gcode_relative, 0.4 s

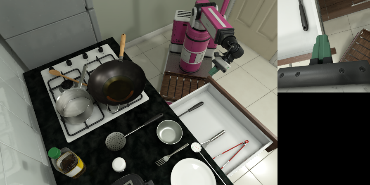R 561 78 883, 51 -57 -65, -77 -63 -5, 0. Camera 1390 -156 1774, -54 -17 -82, -24 97 -4

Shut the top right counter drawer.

G91 G1 X-8.9 Y72.6 Z-58.0 A-4.9 B-2.6 C3.4 S0.1
